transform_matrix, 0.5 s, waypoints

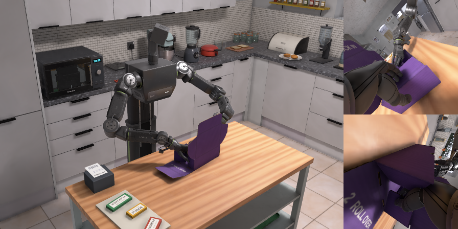R 540 -109 37, 83 -1 -55, -9 99 -14, 0, tips 13 34 104, 17 44 106, 2 41 105, -10 39 101, -24 39 92. L 491 102 83, 4 -26 -97, -10 96 -26, 44, tips 13 -12 104, 18 -71 105, 4 -64 101, -11 -67 102, -23 -69 92. Base. Camera 1777 -1239 1107, -70 57 -42, 62 78 1
right matrix: -0.546 -0.085 0.833 0.540 -0.164 0.986 -0.007 -0.109 -0.822 -0.141 -0.553 0.037; gripper: 0.000; thumb: 0.013 0.034 0.104; index: 0.017 0.044 0.106; middle: 0.002 0.041 0.105; ring: -0.010 0.039 0.101; little: -0.024 0.039 0.092
left matrix: -0.994 -0.104 0.043 0.491 -0.112 0.960 -0.257 0.102 -0.014 -0.260 -0.965 0.083; gripper: 0.044; thumb: 0.013 -0.012 0.104; index: 0.018 -0.071 0.105; middle: 0.004 -0.064 0.101; ring: -0.011 -0.067 0.102; little: -0.023 -0.069 0.092
base: 0.000 0.000 0.000

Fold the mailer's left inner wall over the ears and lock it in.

right matrix: -0.554 -0.084 0.828 0.543 -0.163 0.987 -0.010 -0.109 -0.816 -0.141 -0.561 0.034; thumb: 0.019 0.067 0.082; index: 0.016 0.018 0.091; middle: 0.004 0.033 0.101; ring: -0.010 0.038 0.100; little: -0.023 0.039 0.092
left matrix: -0.994 -0.104 0.042 0.494 -0.111 0.966 -0.235 0.101 -0.016 -0.238 -0.971 0.081; gripper: 0.046; thumb: 0.013 -0.011 0.104; index: 0.018 -0.065 0.106; middle: 0.003 -0.073 0.108; ring: -0.011 -0.068 0.102; little: -0.023 -0.070 0.092
